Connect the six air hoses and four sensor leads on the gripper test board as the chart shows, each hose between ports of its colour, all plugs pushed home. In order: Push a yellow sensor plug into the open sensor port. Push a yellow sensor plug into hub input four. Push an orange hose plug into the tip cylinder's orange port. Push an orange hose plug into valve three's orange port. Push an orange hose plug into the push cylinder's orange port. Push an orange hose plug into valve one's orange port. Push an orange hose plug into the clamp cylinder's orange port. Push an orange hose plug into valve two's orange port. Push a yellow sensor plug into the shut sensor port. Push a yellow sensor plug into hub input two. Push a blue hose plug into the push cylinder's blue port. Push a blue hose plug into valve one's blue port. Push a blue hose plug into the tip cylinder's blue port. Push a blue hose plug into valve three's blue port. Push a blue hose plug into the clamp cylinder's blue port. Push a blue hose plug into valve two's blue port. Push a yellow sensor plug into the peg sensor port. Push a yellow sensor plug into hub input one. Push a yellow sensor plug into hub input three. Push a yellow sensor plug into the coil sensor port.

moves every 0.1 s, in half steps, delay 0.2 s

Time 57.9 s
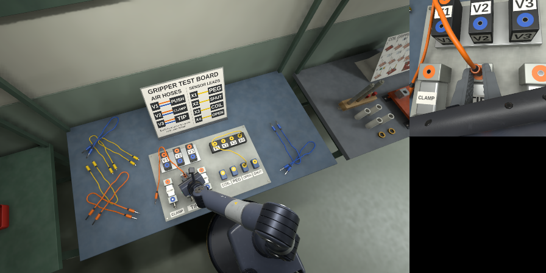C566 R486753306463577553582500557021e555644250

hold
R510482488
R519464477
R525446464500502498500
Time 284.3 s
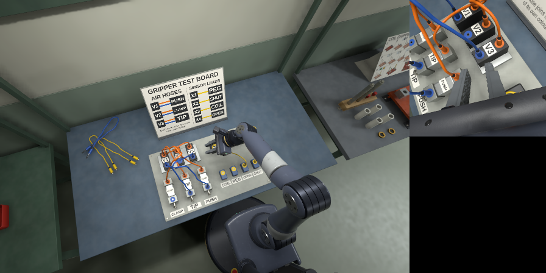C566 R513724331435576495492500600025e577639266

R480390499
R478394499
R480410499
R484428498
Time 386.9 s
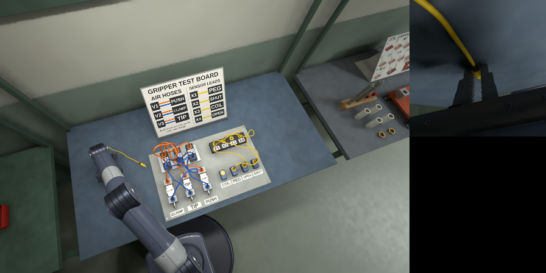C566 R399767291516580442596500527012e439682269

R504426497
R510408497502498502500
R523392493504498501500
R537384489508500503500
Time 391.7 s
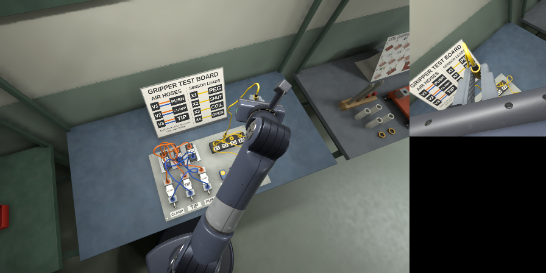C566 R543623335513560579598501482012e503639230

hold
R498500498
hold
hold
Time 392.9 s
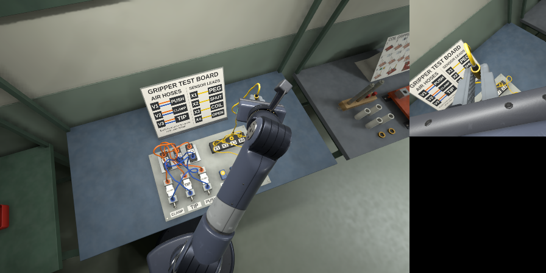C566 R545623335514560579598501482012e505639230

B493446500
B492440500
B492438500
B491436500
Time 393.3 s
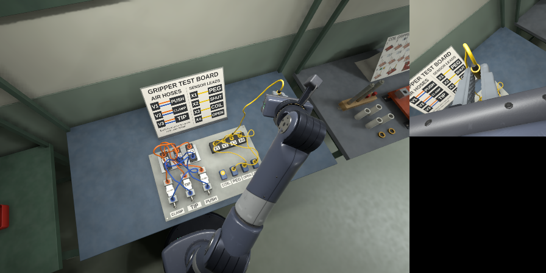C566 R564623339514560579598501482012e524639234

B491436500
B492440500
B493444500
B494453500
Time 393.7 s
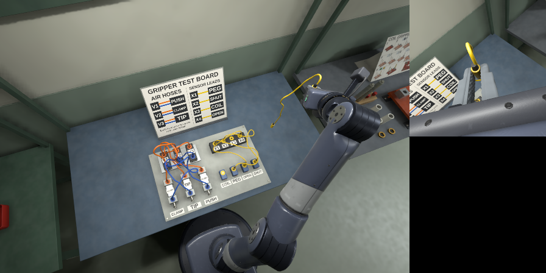C566 R592624345513560579598501483012e551639240

B495462500
B496472500
B498484500
hold
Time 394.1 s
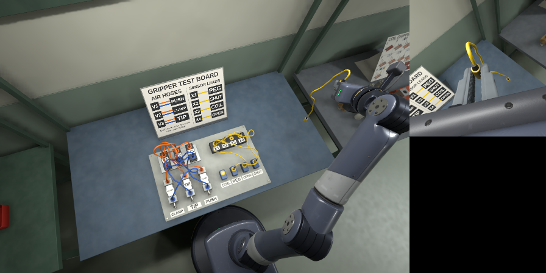C566 R613624349513560579598501483012e573639245

R496498499500502498500
hold
R502500500500500500500
hold
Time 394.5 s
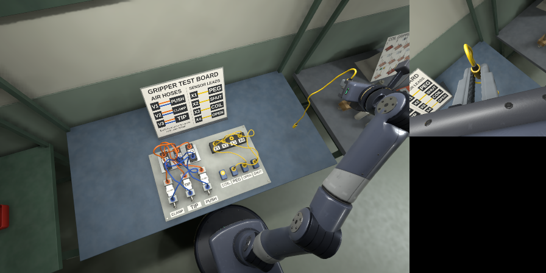C566 R617623350514560578598501482012e576638245

hold
hold
hold
hold
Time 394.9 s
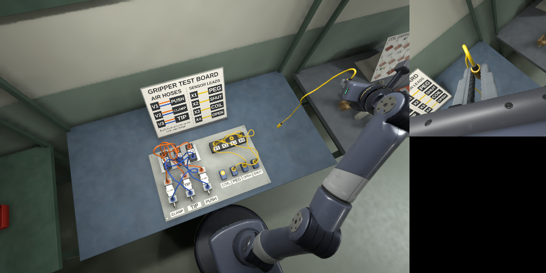C566 R617624350514561578598501482012e577639246

hold
hold
hold
hold
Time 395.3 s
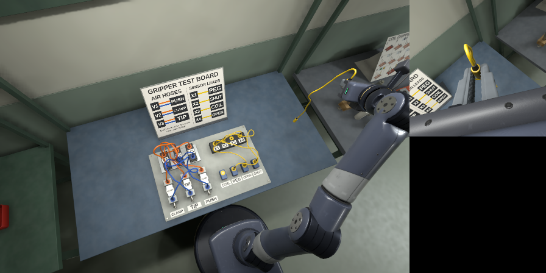C566 R617624350514561578598501482012e577639246

hold
hold
hold
hold
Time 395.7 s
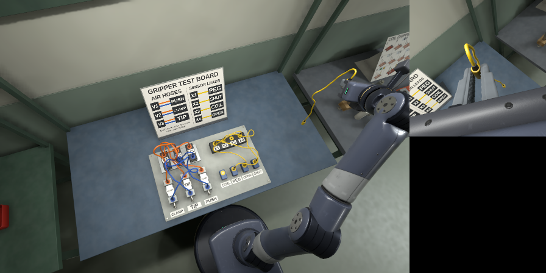C566 R617624350514561578598501482012e577639246

hold
hold
hold
hold
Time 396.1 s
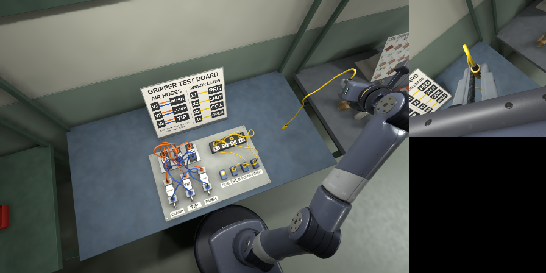C566 R617624350514561578598501482012e577639246

hold
hold
hold
R500516498
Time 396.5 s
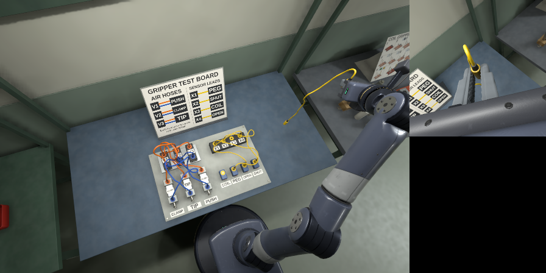C566 R617624350514561578598501482012e577639246

R500536498
R500558498
R500578500
R500602500
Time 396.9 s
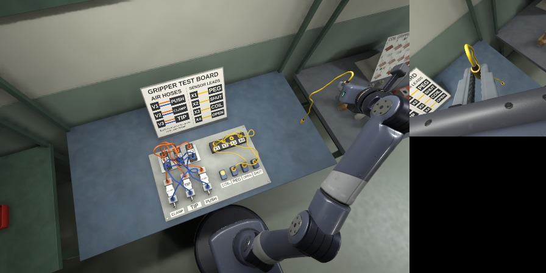C566 R617628350514560578598501482012e575638243

R500616498
R499622496
R495620497498502498500
R480620499
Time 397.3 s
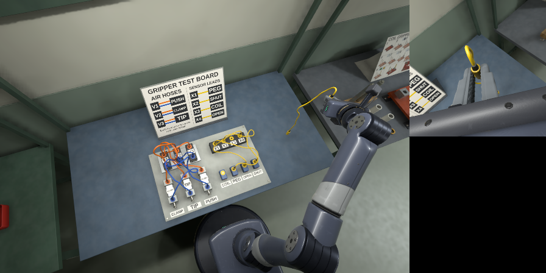C566 R617649351514560579598501482012e570636234

R458612500
R437602499
R423594499
R415590500
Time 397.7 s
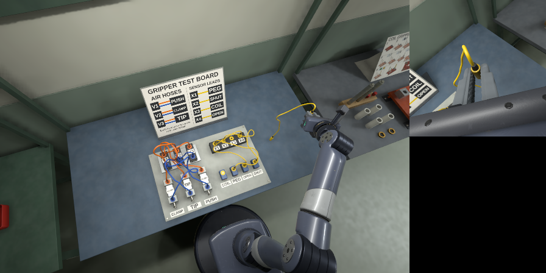C566 R612675351515561578598500481012e567635230

R411586500
R415580500
R421574499
R431564500
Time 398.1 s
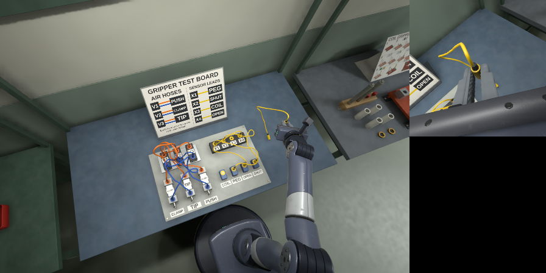C566 R595696351515561578598499481012e566635228

R441554500
R451546499
R458540500
R460538500500498502500
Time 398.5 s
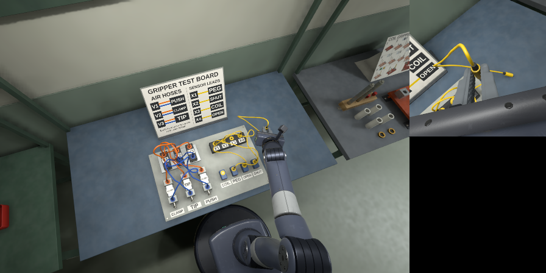C566 R579710351515561578598499481012e565635231

R464536499
R464534499
R462536499
R462538499
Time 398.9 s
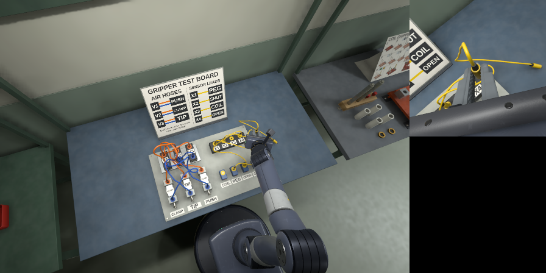C566 R571718351514561578598500482012e564636236

R462540499
R456544500
R450552501498500500500
R442562504
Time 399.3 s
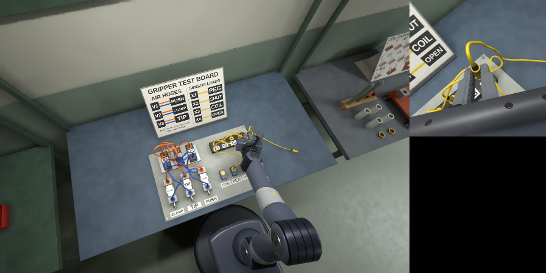C566 R562727351514560578598500482012e562637242

R441570512
R466564529
R493550539
R507536533
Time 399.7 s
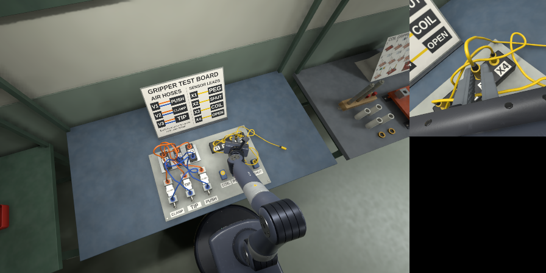C566 R550740352515561578598500482012e556641254

R504526518
R503514506
hold
hold
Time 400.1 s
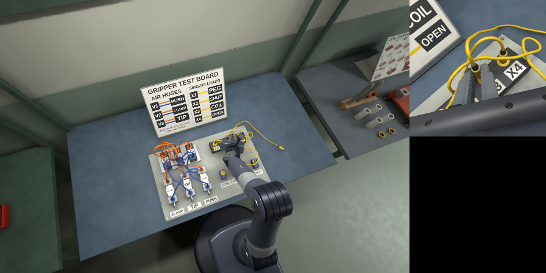C566 R549749359514561578598500482012e554646266

hold
hold
hold
R502500500
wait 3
R502502500
R504506499504502499500
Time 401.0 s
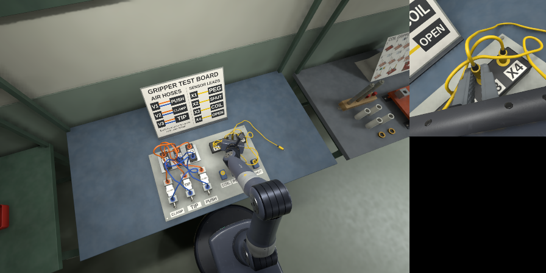C566 R549750360514561578598500482012e554646266

R504508499
R502510500502500500500
R502510498
R502512498
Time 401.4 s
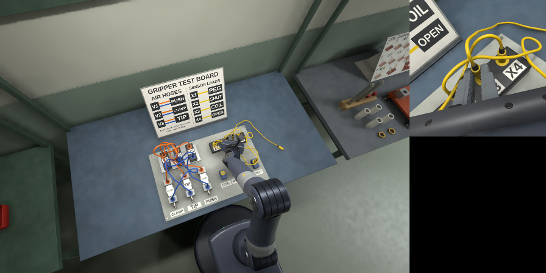C566 R549751360515559579598500481012e553647267

R502512500
R502512500
hold
hold
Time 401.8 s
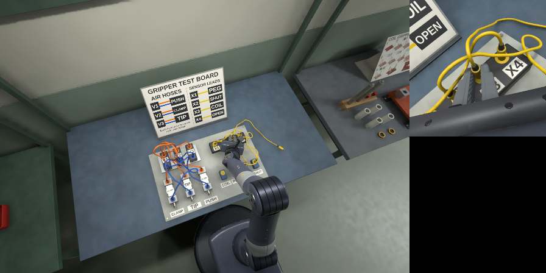C566 R549753360515559579598500482012e553648269

hold
R502512500
R502516502
R502520502
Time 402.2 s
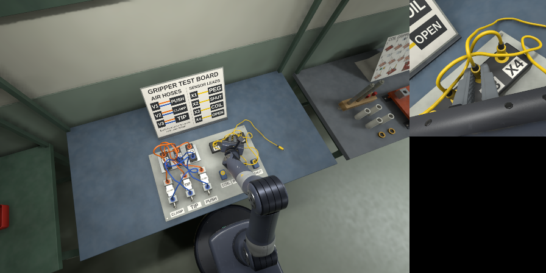C566 R549753359515559580598500482012e553648270

R502522502
R502520502
hold
hold
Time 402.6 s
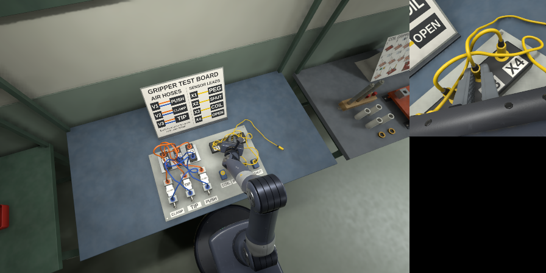C566 R549755360515558580598501482012e552649271

R502510502
R502506502496500501513
R502504502
hold
hold
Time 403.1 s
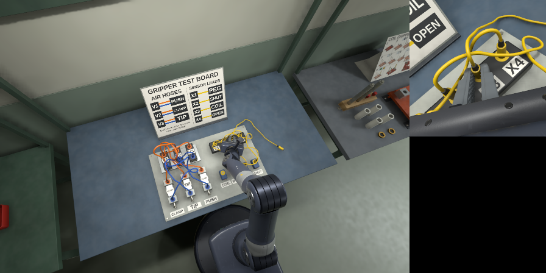C566 R549755360515559580598501482013e552649271

R500500498
hold
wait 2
R497486482
R493472463
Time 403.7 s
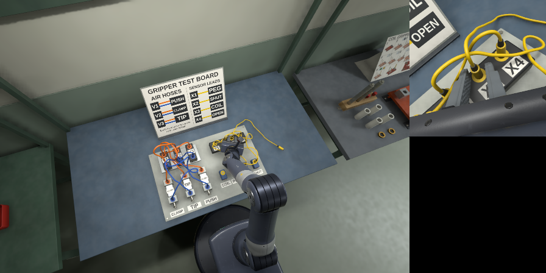C566 R550755360515559579598501481025e552649271

R488456443
R486446431498498498500
R487444425494496501500
R488452431490494501500
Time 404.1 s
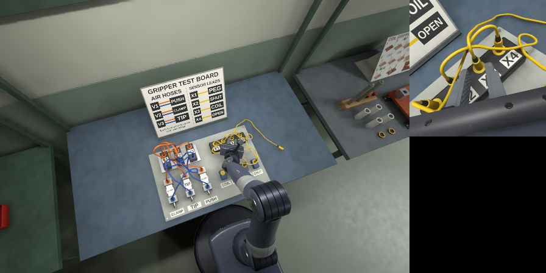C566 R548750353515559579598500482025e553645263

R488462447488492502500
R490470459486492502500
R494478469488492502500
R496482472488492502500
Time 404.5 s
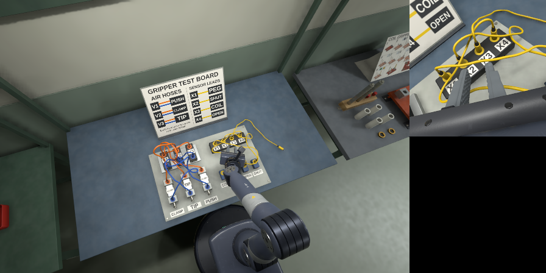C566 R545740338511564576599500486025e558638243

R498486474488494502500
R498484474488492502500
R500486472486492500500
R502486469486492500500
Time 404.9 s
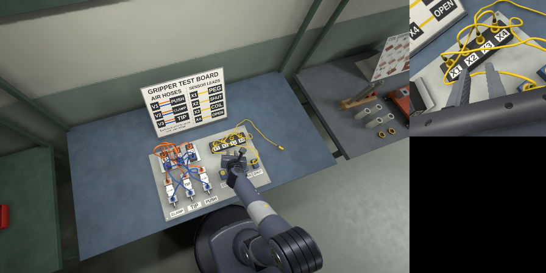C566 R544736331506571570600500491025e561636234

R503486463484490500500
R508484456482490501500
R513484450478488501500
R518486443474484500500
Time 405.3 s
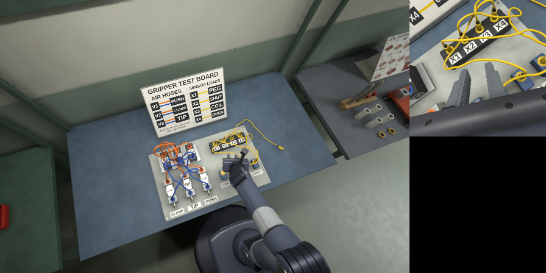C566 R544733324502578562600500498025e564635225

R531490431467480497500
R545496421463478495500
R562502412459474494500
R581510416452472491500
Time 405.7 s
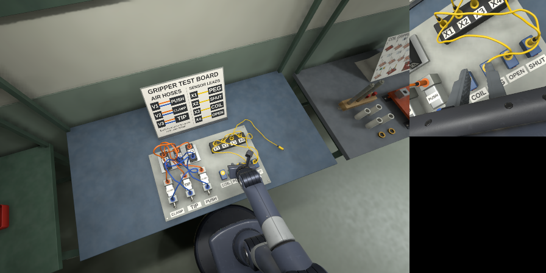C566 R549730311496589546600499509025e567636214

R600520450448470487500
R609528497447468483500
R601532544448468477500
R582532579450468475500
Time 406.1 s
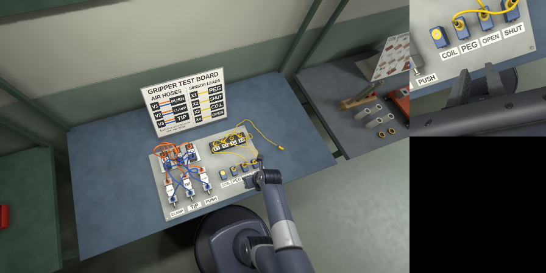C566 R565731295496599513595500530025e564636213

R571532599449468471500
R567530606453468468500
R568528608457466466500
R568526610458466463500
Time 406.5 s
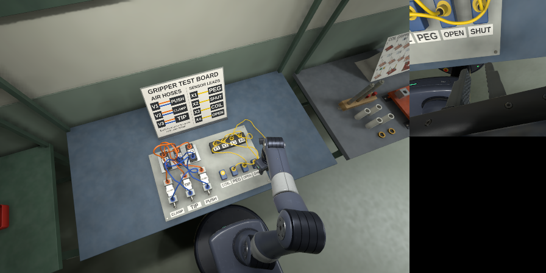C566 R583737310514596476585501553025e568640252

R568526610462468461500
R566526610466468460500
R566530608475474467500
R563536600484482474500
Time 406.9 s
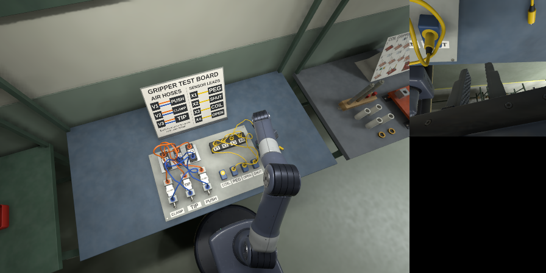C566 R597742334544578455570501571025e568659285

R556544567492490485500
R543548530
R531540504
R517530492501498496500
